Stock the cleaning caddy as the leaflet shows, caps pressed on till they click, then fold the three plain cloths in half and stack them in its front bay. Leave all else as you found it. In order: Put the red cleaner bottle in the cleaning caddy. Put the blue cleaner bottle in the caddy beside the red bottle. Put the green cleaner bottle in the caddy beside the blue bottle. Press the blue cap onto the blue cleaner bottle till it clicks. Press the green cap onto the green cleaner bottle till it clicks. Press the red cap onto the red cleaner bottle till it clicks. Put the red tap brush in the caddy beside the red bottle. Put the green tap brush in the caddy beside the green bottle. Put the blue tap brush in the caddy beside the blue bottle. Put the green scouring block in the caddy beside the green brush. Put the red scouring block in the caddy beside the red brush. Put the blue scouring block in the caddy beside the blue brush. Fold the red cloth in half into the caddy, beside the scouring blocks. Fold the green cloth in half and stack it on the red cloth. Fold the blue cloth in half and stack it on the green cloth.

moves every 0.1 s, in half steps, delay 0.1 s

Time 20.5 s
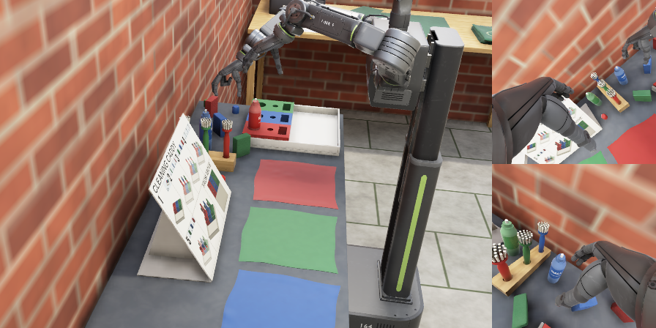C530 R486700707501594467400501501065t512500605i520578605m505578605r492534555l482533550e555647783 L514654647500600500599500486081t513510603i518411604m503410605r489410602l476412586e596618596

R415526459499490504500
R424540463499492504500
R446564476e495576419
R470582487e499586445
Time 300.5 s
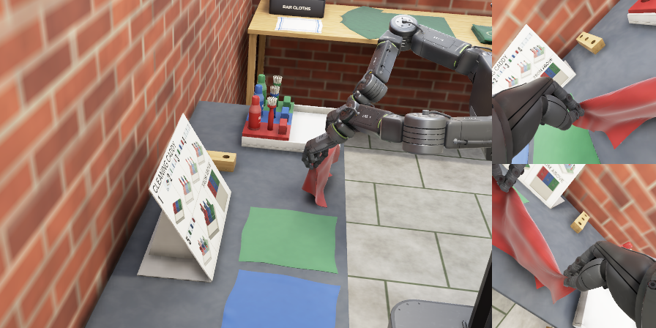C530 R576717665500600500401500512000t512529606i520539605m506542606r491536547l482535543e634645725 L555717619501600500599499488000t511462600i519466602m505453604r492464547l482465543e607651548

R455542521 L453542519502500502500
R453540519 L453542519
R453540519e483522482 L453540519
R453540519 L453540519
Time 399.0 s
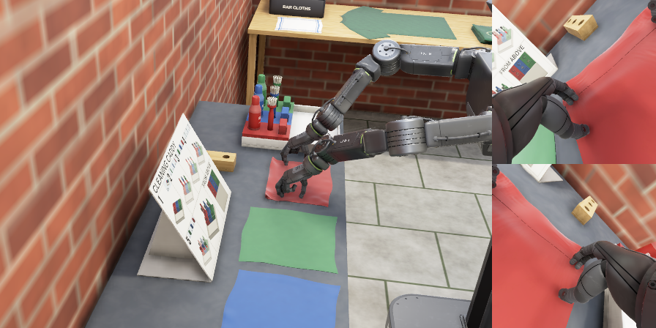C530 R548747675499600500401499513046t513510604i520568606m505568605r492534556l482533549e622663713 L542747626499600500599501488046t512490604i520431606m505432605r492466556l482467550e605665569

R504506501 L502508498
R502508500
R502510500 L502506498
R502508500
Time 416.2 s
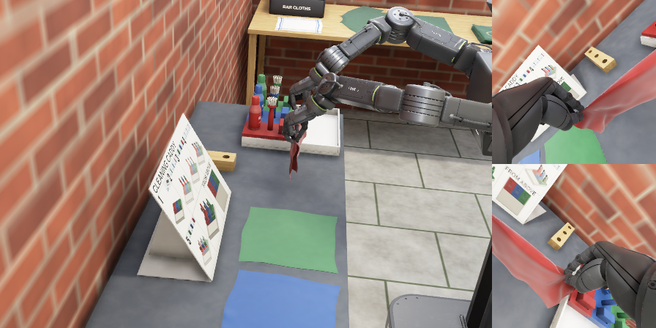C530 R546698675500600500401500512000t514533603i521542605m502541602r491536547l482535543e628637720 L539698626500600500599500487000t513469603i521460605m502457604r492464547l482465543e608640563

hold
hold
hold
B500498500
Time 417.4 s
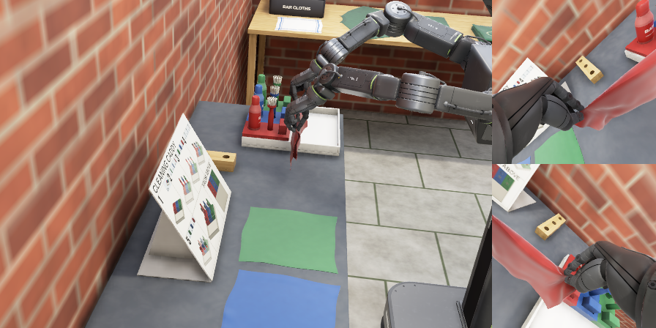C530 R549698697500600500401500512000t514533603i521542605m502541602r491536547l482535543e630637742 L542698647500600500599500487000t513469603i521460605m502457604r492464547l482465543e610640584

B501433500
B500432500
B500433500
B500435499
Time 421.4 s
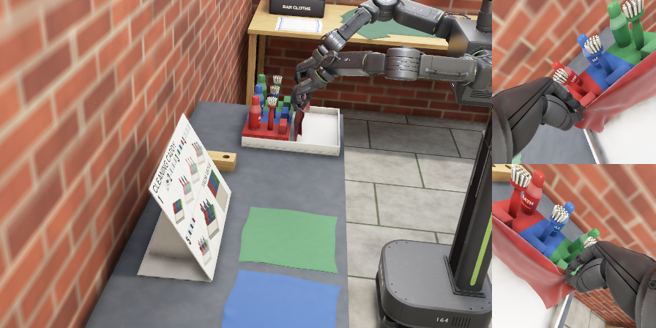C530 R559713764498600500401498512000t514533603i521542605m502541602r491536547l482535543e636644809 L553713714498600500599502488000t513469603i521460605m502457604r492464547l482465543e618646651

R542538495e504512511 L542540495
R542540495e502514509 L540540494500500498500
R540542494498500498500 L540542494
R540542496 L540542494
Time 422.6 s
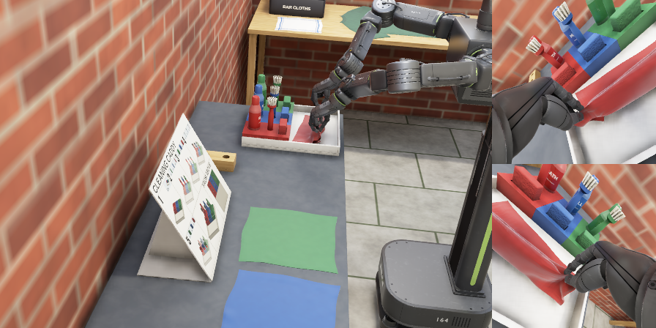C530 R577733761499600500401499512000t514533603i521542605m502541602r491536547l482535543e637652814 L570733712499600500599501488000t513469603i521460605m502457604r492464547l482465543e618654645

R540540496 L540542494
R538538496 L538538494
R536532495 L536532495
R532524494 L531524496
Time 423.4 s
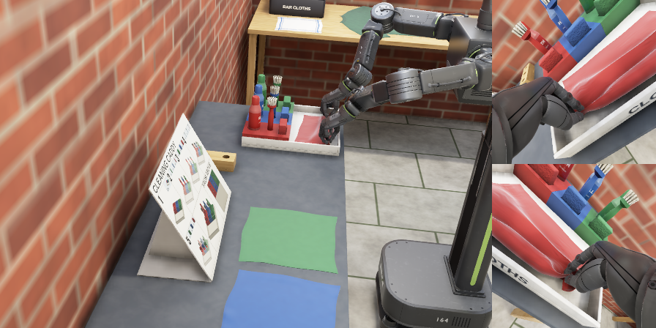C530 R586742760499600500401499512000t514533603i521542605m502541602r491536547l482535543e638658816 L580742711500600500599500488000t513469603i521460605m502457604r492464547l482465543e619660643

hold
R502498500
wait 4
R500500502
Re497496497
Le496492507
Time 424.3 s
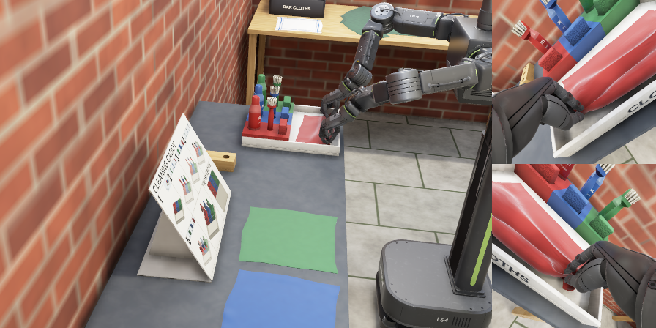C530 R586742760500600500401500512000t514533603i521542605m502541602r491536547l482535543e638658816 L580742711500600500599500488000t513469603i521460605m502457604r492464547l482465543e619661643

hold
hold
hold
hold
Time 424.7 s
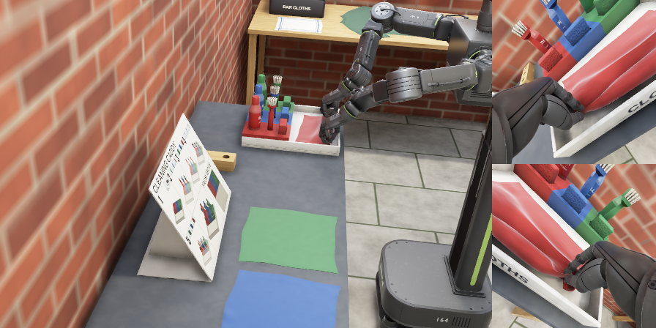C530 R586743760500600500401500512000t514533603i521542605m502541602r491536547l482535543e638658815 L580742711500600500599500488000t513469603i521460605m502457604r492464547l482465543e619660644

Rt502523489i496489495m502494497 Lt502476489i495513494m502509495r500500501
Rt501510495i498499498m502501499r500500501l501499502 Lt501488496i498502498m502501498r500501503l501501503
Rt499495500i499510500m502511502r500498506l501499505 Lt500503500i500490500m502492501r500502507l501502506
Rt499489501i499513500m502514502r500498507l501498506 Lt499508501i501486501m502487502r500501505
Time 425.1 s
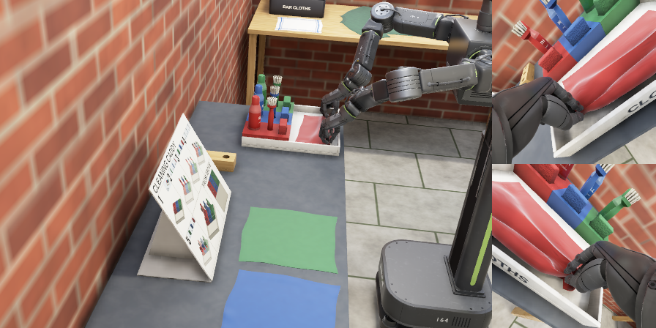C530 R586743760500600500401500512000t514534603i521543605m503543603r492536548l482534544e638658815 L580742711500600500599500488000t513469604i520458605m503456604r492465549l482466544e619659644

Rt499487502i500513500m502514503r500499506l500499505 Lt499510501i500484500m502487502l500501503
Ri500508500m502508501r500500504 Lt499508501i500489499m501493501r500500502l500500501
Rt500497500i500503500m501502500r500500502 Lt500503500i499496499l500500502
Rm500499500 Lr500500502
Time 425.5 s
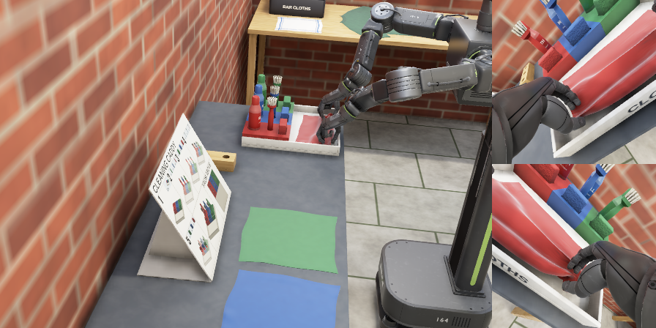C530 R586743760500600500401500512023t513522605i520557605m505557605r492534555l482533550e638658815 L580742711500600500599500488022t512478604i520443605m505443606r492466554l482467548e619659644

Li500501500
Lm500501500r500500501
hold
Lt500497500m500502499
Lt500500501m500500499
Lm500499500
Lt500501500m500499500
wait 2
R502490498 L502490500
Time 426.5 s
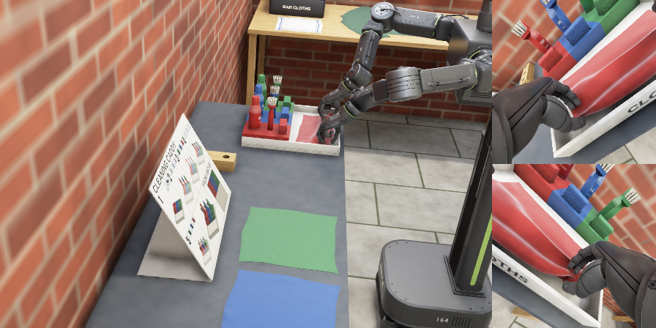C530 R586743760500600500401500512021t513523604i520556605m505556605r492534556l482533550e638658815 L580742711500600500599500488021t513477604i520444605m505444605r492466555l482467550e619659644

R502478498 L500478500
R500462498 L498464500
R498452500 L496452501
R492446500t500503500m500498500 L491446502
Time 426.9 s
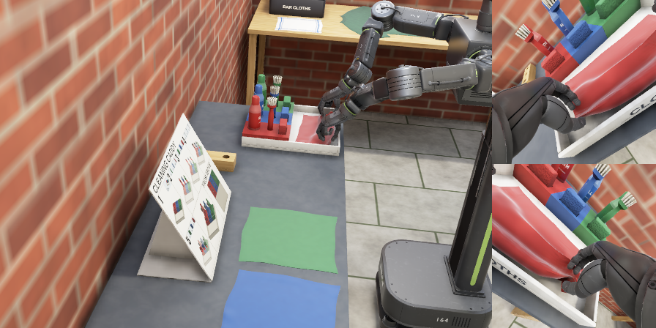C530 R586739760500600500401500512021t513523604i520556605m505556605r492534556l482533550e638656816 L580739711500600500599500488021t513477604i520444605m505444605r492466555l482467550e619658643

R487444503t500507499i499497500m500496499r500500498l500500499e504462501 L485446503498500498500
R478446506t500499500i500500501m500501500r499500500l500500501 L478448506
R474450507m500502500r500500501 L472450508
R472454508t500496501i500501500r500500501l500500501 L469454510500500500500
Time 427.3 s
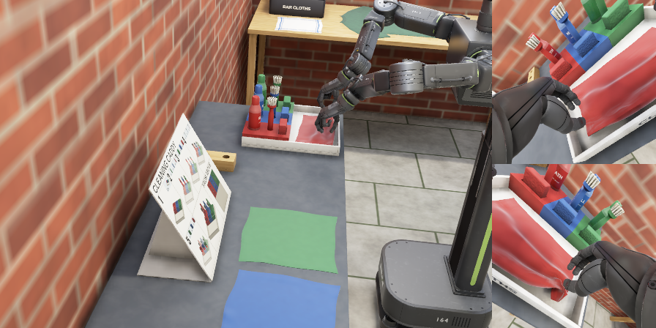C530 R583731761500600500401500512017t513526604i520556605m505554605r491534555l482533550e639651816 L577731711501600500599499488021t513477604i520444605m505444605r492466555l482467550e620654643

R472458508 L471460510
R476468507 L476468507e498480512
R482476506500500502500 L482476506
hold
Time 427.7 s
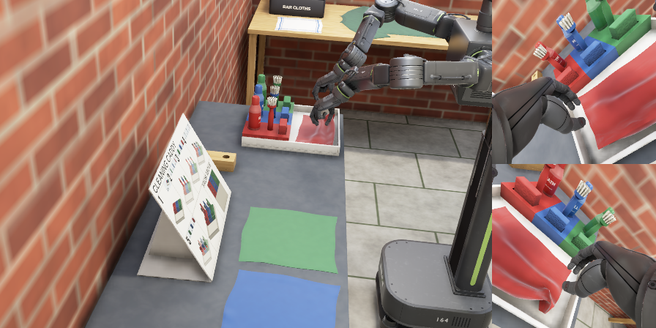C530 R579725762500600500401500512021t513523605i520556605m505556605r492534556l482533550e640647816 L572725713501600500599499488021t513477604i520444605m505444605r492466555l482467550e619650644

R498492502
L500496500
hold
hold
R507504497t500498500i500502500m500502500 L509504498t500502500i500498500m500498500
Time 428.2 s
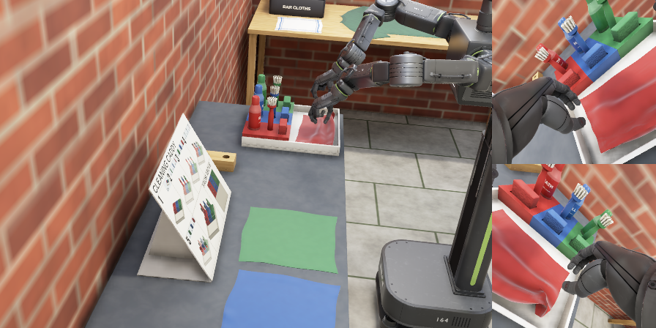C530 R578724762500600500401500512021t513523605i520556605m505556605r492534556l482533550e640646816 L571724713501600500599499488021t513477604i520444605m505444605r492466555l482467550e619649645

R513512495 L515512497
R520522492 L524524495
R527528489 L528532492
R532532486 L533538491
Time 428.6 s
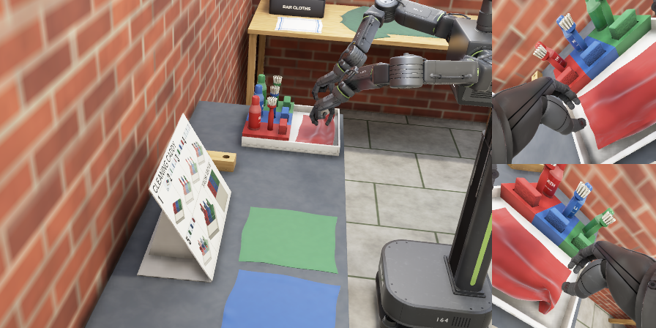C530 R579726761500600500401500512025t513521605i520558605m505558605r492534556l482533550e640647816 L573726712500600500599500488025t512479604i520442605m505442605r492466555l482467550e619650644

R533534487 L535540491
R532534486e492516490 L533538491
R529530488e493514492 L530536492
R522524490500500498500 L524530493
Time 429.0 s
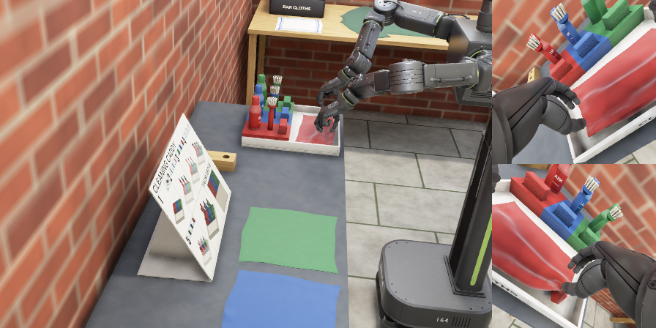C530 R584731759499600500401500512025t513521605i520558605m505558605r492534556l482533550e639650816 L578732711500600500599500488025t512479604i520442605m505442605r492466555l482467550e620654643

R518518492 L520522494
L513514497502500502500
R507506497
R504502499
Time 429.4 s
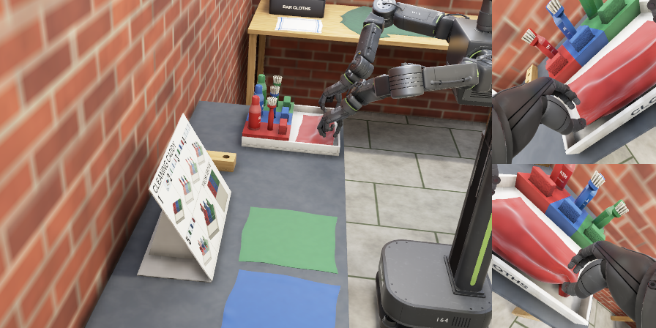C530 R586734758500600500401500512025t513521605i520558605m505558605r492534556l482533550e638652815 L580736710500600500599500488025t512479604i520442605m505442605r492466555l482467550e620656642

L504498501500500500500
hold
L502498500
L502500500
R504502499 L502504500
R506508499 L504508499
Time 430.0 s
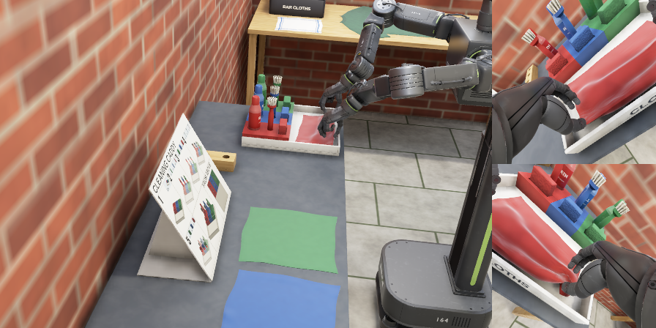C530 R587734758500600500401500512025t513521605i520558605m505558605r492534556l482533550e638652815 L581736710500600500599500488025t512479604i520442605m505442605r492466555l482467550e620656642

R506512499500500502500 L504512499
R506514499 L504514499
R504514501 L504514501
R504514501 L504514501e496504509
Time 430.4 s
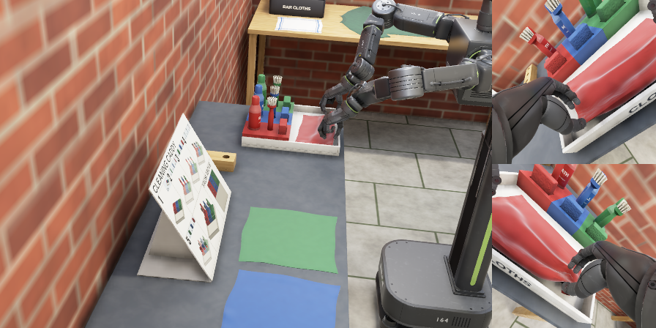C530 R587736758500600500401500512025t513521605i520558605m505558605r492534556l482533550e638654815 L581738710500600500599500488025t512479604i520442605m505442605r492466555l482467550e620658642

R504514501 L504514501
R504514499 L502514500
R502514498 L502514498
R502516500 L502514498
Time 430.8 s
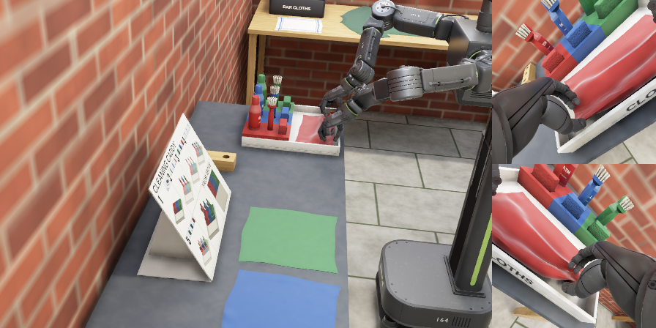C530 R587738758500600500401500512025t513521605i520558605m505558605r492534556l482533550e638655815 L581740710500600500599500488025t512479604i520442605m505442605r492466555l482467550e619658643

R502516500 L502514498
R502512500 L502514500
R502510500
R502494500 L504496501
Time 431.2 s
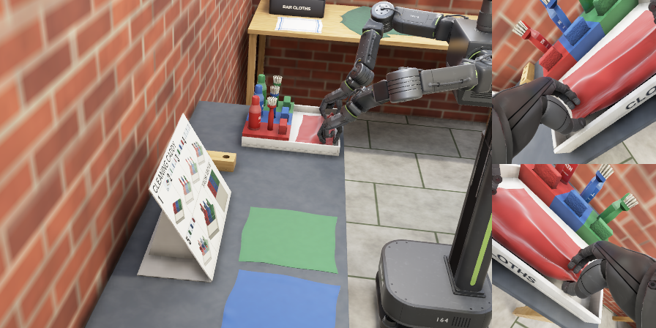C530 R587741758500600500401500512025t513521605i520558605m505558605r492534556l482533550e638657815 L581742710500600500599500488023t512478604i520442605m505442605r492466555l482467550e619660643

R502492500 Lt500504501
L504492499
Lt500505501
hold
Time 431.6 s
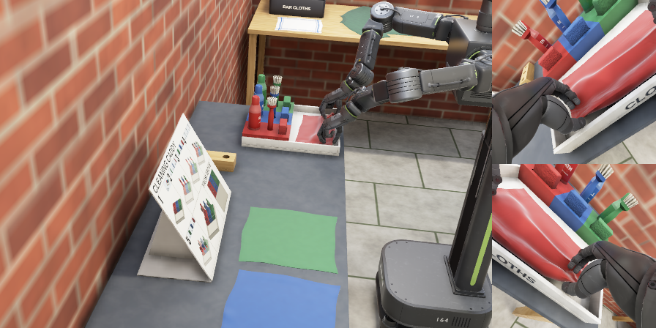C530 R587741758500600500401500512025t513521605i520558605m505558605r492534556l482533550e638657815 L581742710500600500599500488024t512478604i520442605m505442605r492466555l482467550e619660643

hold
R500500500 L500500500t501503500
R500502500 L498502500
R500506500 L498506502
R500506500 L498510502
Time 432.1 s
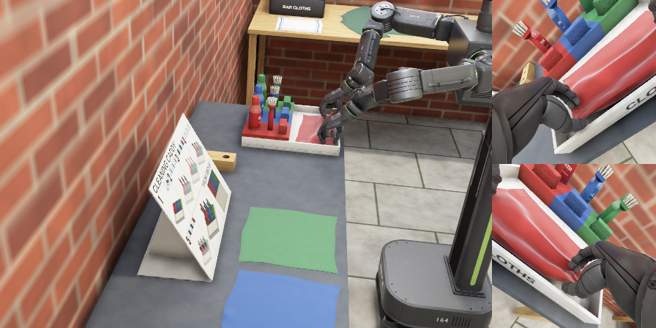C530 R587741758500600500401500512025t513521605i520558605m505558605r492534556l482533550e638657815 L581742710500600500599500488026t513480605i520442605m505442605r492466555l482467550e619660643

R500506500502500498500 L500512502
Lt500502500
hold
R504500501500500500500 L504500499500500500500t500502500
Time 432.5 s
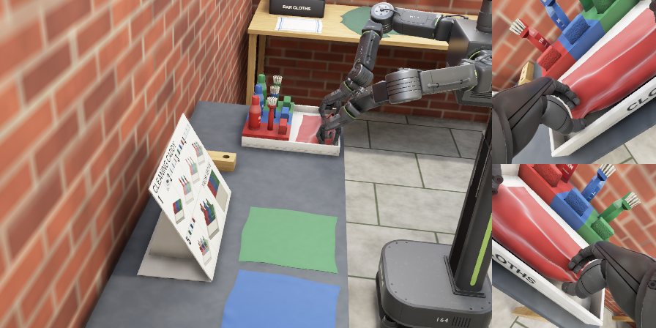C530 R587742758500600500401500512025t513521605i520558605m505558605r492534556l482533550e637658814 L580743710500600500599500488025t513480604i520442605m505442605r492466555l482467550e619661644

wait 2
R502498498
R502498498
hold
R502498498 Lt499503501
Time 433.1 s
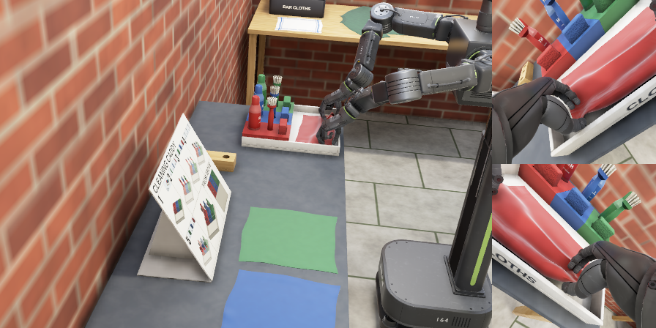C530 R587742758500600500401500512025t513521605i520558605m505558605r492534556l482533550e637658814 L580744710500600500599500488025t513479604i520442605m505442605r492466555l482467550e619661644

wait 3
Rt500504500i500498500m500498500 Lt499497500i500501501m500502501
Rt500506500i500496500m500495500 Lt499494499i500504500m500504500
Ri500496500 Lt500493499
Rt500505500i500496500m500495500 Lt500494500i500506500m500505500
Rt500505500i500496500m500495500 Lm500505500
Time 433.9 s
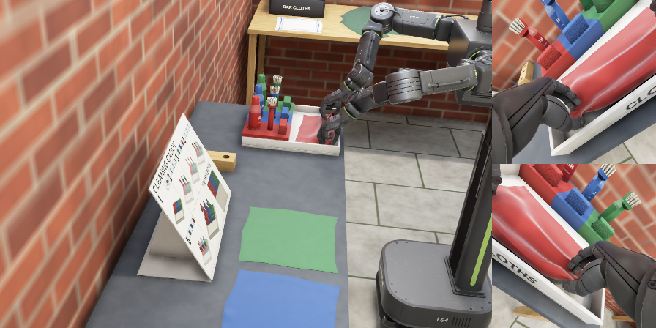C530 R587742758500600500401500512017t513525605i520555605m505555605r492534556l482533550e637658814 L580744710500600500599500488018t512475604i520445605m505445605r492466555l482467550e619661644

Ri500496500m500495500 Lt500496500i500504500
Rt500505500i500495500m500495500 Lt500495500i500506500m500505500
Rt500505500i500495500m500495500 Lt500494500i500506500m500505500
Rt500505500i500495500m500495500 Lt500495500i500506500m500505500
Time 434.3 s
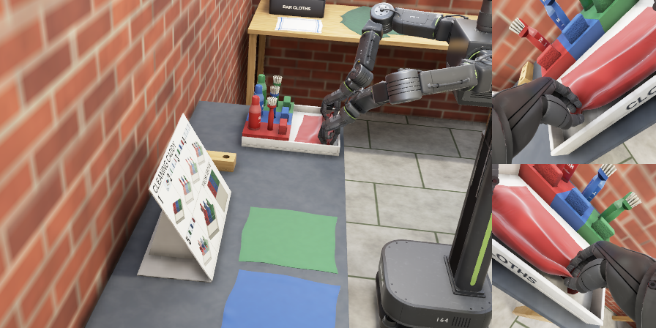C530 R587742758500600500401500512007t513530605i520550605m505549605r492534556l482533550e637658814 L580744710500600500599500488009t513471605i520450605m505450605r492466555l482467550e619661644

Rt500505500i500495500m500495500 Lt500494500i500506500m500505500
Rt500506500i500494500m500494500 Lt500493499i500507499m500505500
Rt500507499i500494499m500494499 Lt500492499i499508498m500505500
Rt500508499i500493499m500493499 Lt501491499m500506500
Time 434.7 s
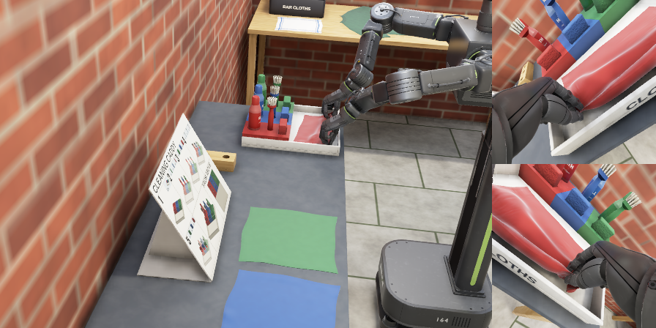C530 R587742758500600500401500512000t513533606i520546606m505545606r492534556l482533550e637658814 L580743710500600500599500488000t512468606i521455607m505456606r492466555l482467550e619661644

Rt500512497i499494498m500493497 Li498505498m500501499
Rt502524491i496489495m499488493r500500498l501500498 Lt503482494i496510496m499507496r500500499l500500499
Rt504536484i494485493m497482489 Lt505471488i494515494m498512493r500500497l500500498
Rt504539481i494484492m496480488r500500497 Lt507465482i493519491m498516491
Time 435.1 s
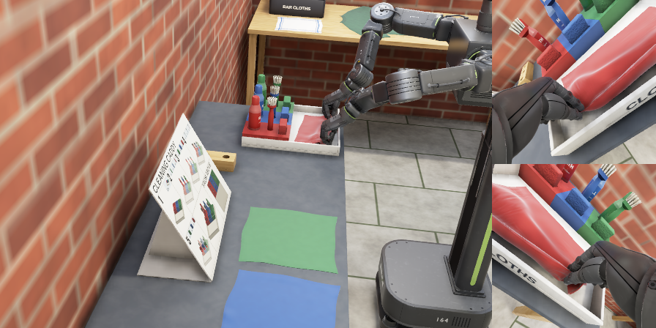C530 R587742758500600500401500512000t513532606i521542605m507544608r492534555l482533550e637658814 L580743710500600500599500488000t510465606i521456606m505458606r492466555l482467550e619661644

Rm495481489l501500498 Lt506467483l501500498
Rm496480488r500500498 Li491517492r500500498l501500498
Rr500500498l500500498 Lr500500498
Rr500500498l500500498 Lr500500498l500500498
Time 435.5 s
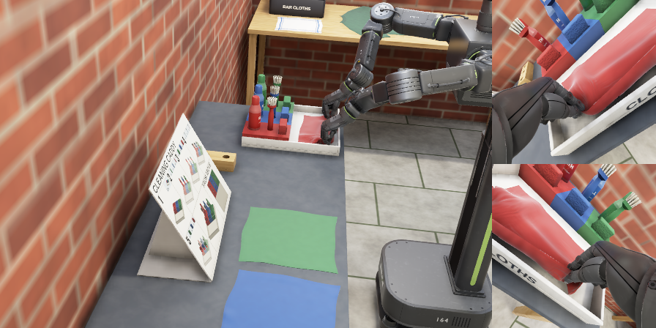C530 R587742758500600500401500512000t513534606i521543606m506545608r492534552l483533547e637658814 L580743710500600500599500488000t512461605i522457606m505461605r492466552l483467547e619661644

Rr500500498 Lr500500498l500500498
Rr500500498l500500498 Lr500500498
Rr500500498 Lr500500498l500500498
Rr500501498l500501498 Lr500499498l500499498
hold
Rr500501499
Rr500501499l500501499 Lr499499499l500499499
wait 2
Rr499501499 Lr500499499
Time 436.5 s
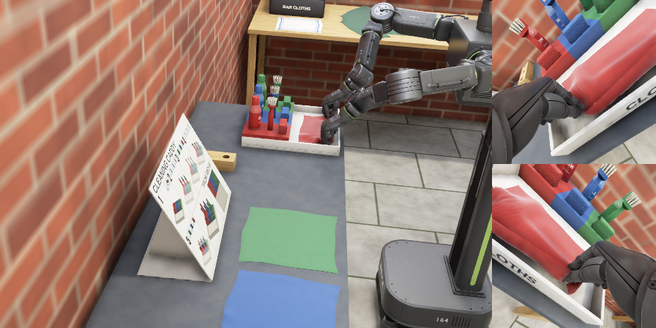C530 R587742758500600500401500512000t513534606i521543606m506545608r492535547l482535543e637658814 L580743710500600500599500488000t512461605i522457606m505461605r491464547l482465543e619661644

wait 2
R502494500 L502494500
R502488502500500502500 L502488500
R502480500 L502478500
R504476501 L502472500
R504470501 L502464500
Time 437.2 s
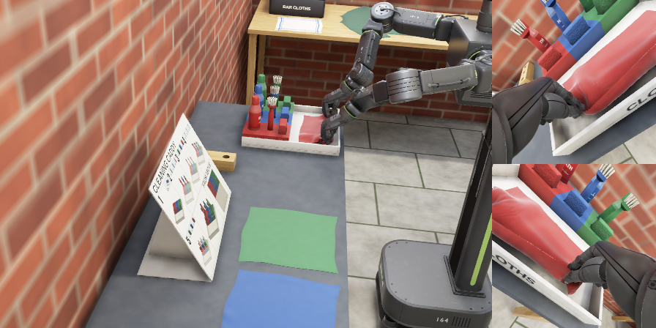C530 R587741758500600500401500512000t513534606i521543606m506545608r491536547l482535543e638657815 L580742710500600500599500488000t512460605i522457606m505461605r492464547l482465543e619660643

R502466500 L502460500
R502462500e503474503 L502458500e500472498
R502464498e502474500 L502460500
R502472500 L502468498
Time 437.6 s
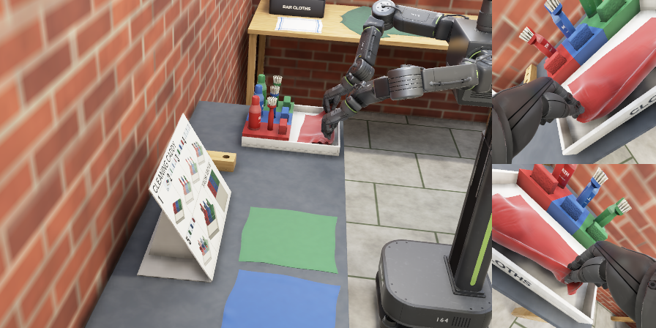C530 R587736758499600500401499512000t513534606i521543606m506545608r491536547l482535543e638654816 L580737711500600500599500488000t513458604i520461604m505461605r492464547l482465543e620657642

R502478500 L502476498t499505501i500497501m500498500r500501502l500500502
L502486500r500502504l500501504
L502492500m500498500r500502506l501501505
Lt499502499r500501505l501501504
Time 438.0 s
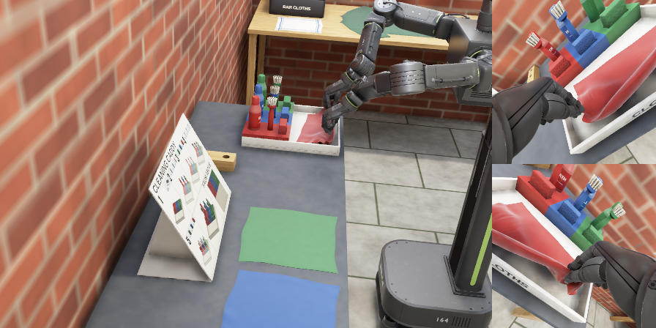C530 R587732758500600500401500512000t513534606i521543606m506545608r491536547l482535543e639652816 L580732710500600500599500488000t513459604i521459605m505459605r492465548l482466544e620654641

Lt499501499i500501500
Lt499503500i500499500m499499501
Lt499502500i501500500m499500500r500500501
hold
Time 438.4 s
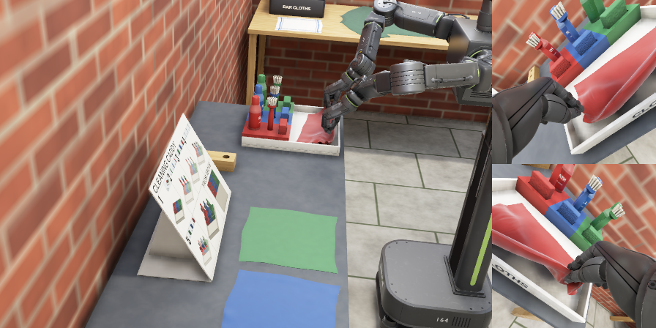C530 R587732758500600500401500512000t513534606i521543606m506545608r491536547l482535543e639651816 L580732710500600500599500488000t513460603i521459605m505459605r492466553l482467548e620654641

Lt499501500
Lm500499501r500500499
Lt499501500
hold
Li501498501
hold
Lt499501500m499499501l500500499
Lt499501499
hold
Lm500499500r500500499
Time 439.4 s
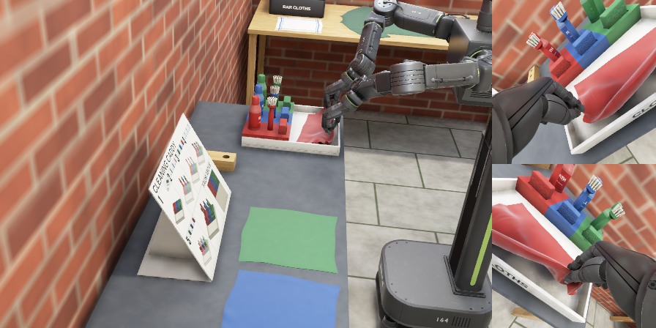C530 R587732758500600500401500512000t513534606i521543606m506545608r491536547l482535543e639651816 L580732710500600500599500488000t512460602i522459605m503459605r492466553l482467548e620654641

L502498500498502500500m500499500
R500498502 L503500505498504498500t499506501i501496501m500495501r500499500
R495498503 L504502509498508491500t498514502i502489502m500488502r500500502l500500501
R492498507 L505506515497512485500t498519502i501485502m499484502r500500503l500501502
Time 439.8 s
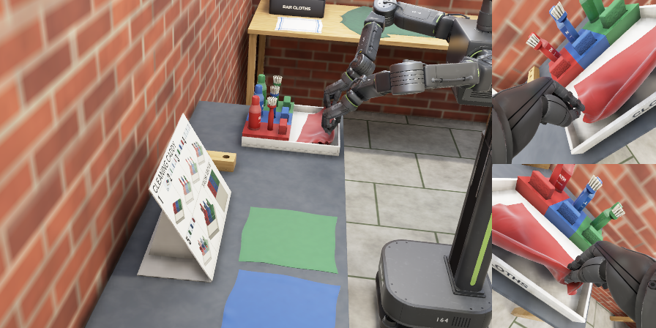C530 R587732758500600500401500512000t513534606i521543606m506545608r491536547l482535543e639651816 L580732711501600499599499487000t512461602i522458606m503458605r492466552l482467547e620653642

R490498508 L506508520496514481500t499515501i500487500m500487500
R488500508498500500500 L506508522494516478500t501508500i499491499m501493499l500500501
R488500508 L508510522494516478500i498497499r500500501l500500501
R488498508 L508508522494516478500t501501500i498499499m502499499
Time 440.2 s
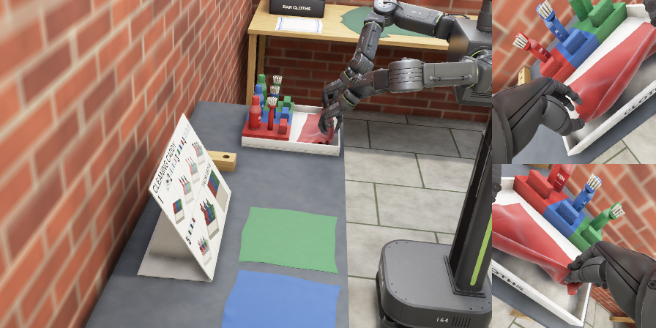C530 R585732759500600500401500512000t513534606i521543606m506545608r491536547l482535543e639651816 L581734713510599497598490481023t511479603i523443607m503443606r492466555l482467549e619653644

R490498508 L508508520496514481500t501500501
R492498507 L507506516497512485500m501500500
R495498505 L506504511498508489500t501499501i499501500m501501500
L505502507499506494500
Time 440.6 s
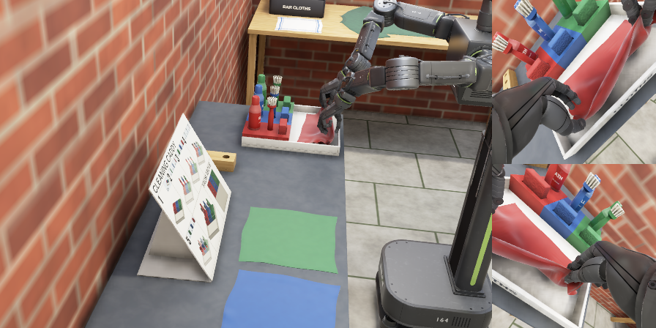C530 R583732760500600499401500512000t513534606i521543606m506545608r491536547l482535543e639652817 L582735716520598493594479473025t512479604i521442606m505442606r492466556l482467550e618653648

hold
hold
hold
hold
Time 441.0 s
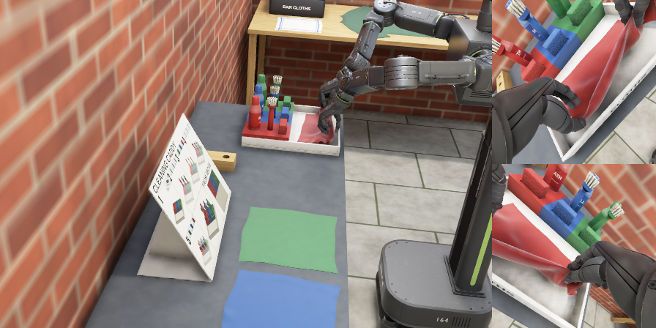C530 R583732761500600499401500512000t513534606i521543606m506545608r491536547l482535543e639652817 L583735717523597492593476471023t512479604i520443606m506443606r492466556l482467550e617653649

L502500498
L502504500
L502508502500498498500
L501512504e498502510
L501514504
L501514504
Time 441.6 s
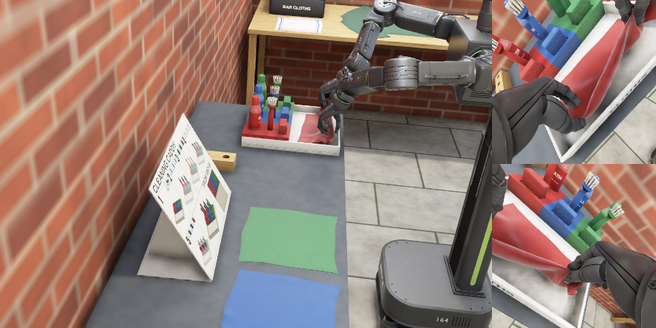C530 R583732761500600499401500512000t513534606i521543606m506545608r491536547l482535543e639652817 L583736717523597493593476471023t512479604i520443606m506443606r492466556l482467550e617654650

L501512504
L502514502
L502514500
L502514500
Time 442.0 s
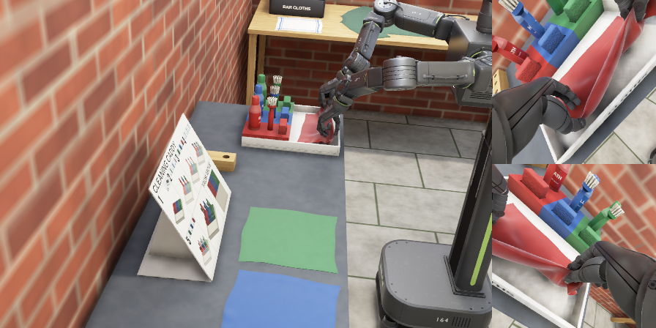C530 R583732761500600499401500512000t513534606i521543606m506545608r491536547l482535543e639652817 L582739718524597493593475472023t512479604i520443606m506443606r492466556l482467550e617654651

L504514501
L504514501
L502512498
L502508498
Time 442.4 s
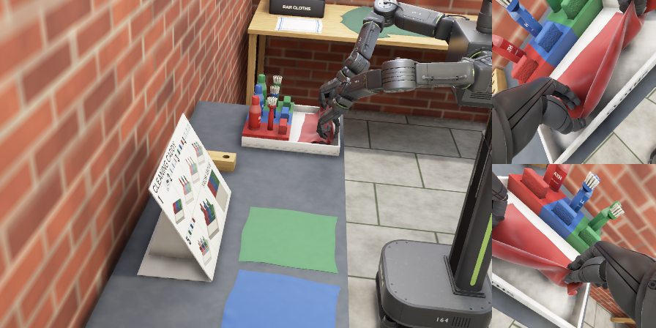C530 R583732761500600499401500512000t513535606i521543606m506545608r491536547l482535543e639652817 L583741718524597493593475472023t512479604i520443606m506443606r492466556l482467550e617656652

hold
hold
L502500500
hold
hold
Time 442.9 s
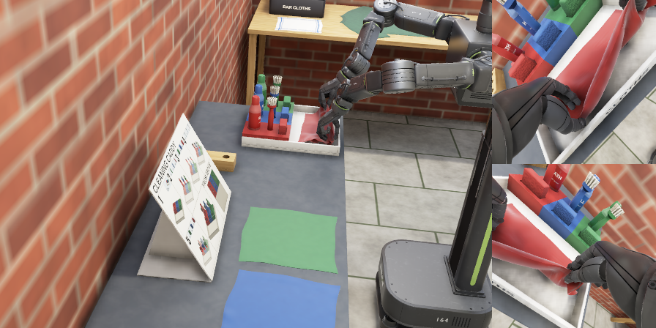C530 R583732761500600499401500512000t513535606i521543606m506545608r491536547l482535543e639652817 L583742718524597493593475472023t512479604i520443606m506443606r492466556l482467550e616657652

hold
L502500498503500507500t500496500i500506500m500505500
L502500498503500513500t500495500i500507500m500506500
L502502498506500518500i500507500m500506500
L502502498506500520500t500495500i500507499m500506499
